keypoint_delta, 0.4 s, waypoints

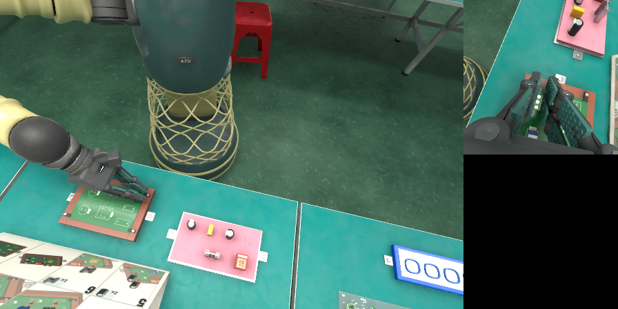R -200 594 217, 54 83 -11, -21 1 -98, 11. Camera 1429, 7 87 49, 100 -8 0

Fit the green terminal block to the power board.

R500505500497500489502500511
